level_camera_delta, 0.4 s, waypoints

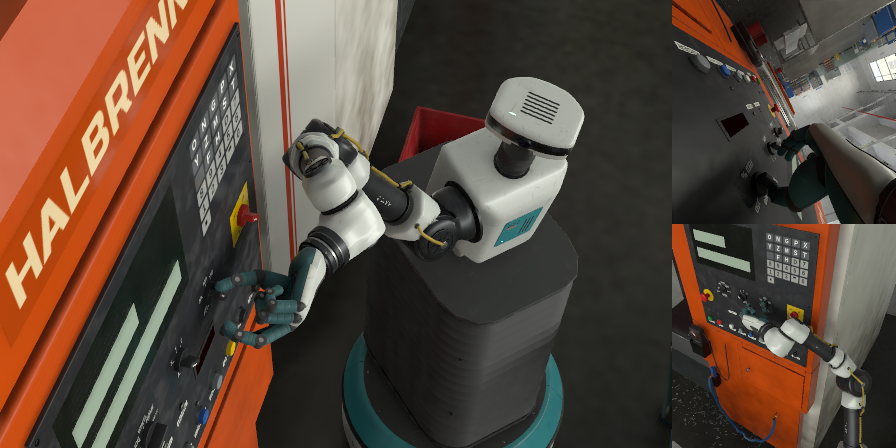R -143 1226 798, -92 -29 -27, 19 29 -94, 41, tips 14 17 125, 24 74 125, 6 74 125, -9 40 66, -21 39 59. Camera 2704, 0 79 61, 100 0 0

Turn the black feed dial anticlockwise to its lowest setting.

R498506494518495495485t501506500r500500500l500500500
